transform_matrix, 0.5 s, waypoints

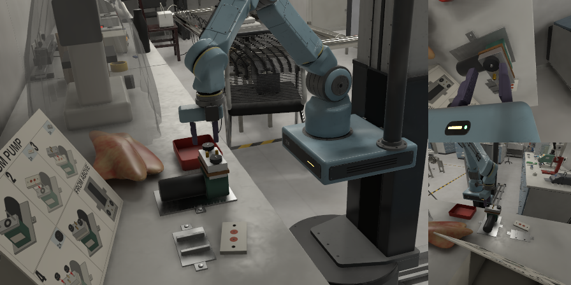R 521 280 135, -1 0 -100, -99 17 1, 40. Camera 754 1292 570, -21 -89 -40, -96 26 -8
matrix: -0.169 -0.986 -0.009 0.521 -0.986 0.169 -0.002 0.280 0.004 0.008 -1.000 0.135; gripper: 0.040

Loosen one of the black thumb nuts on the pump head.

matrix: -0.954 -0.299 -0.007 0.532 -0.299 0.954 0.005 0.290 0.005 0.006 -1.000 0.136
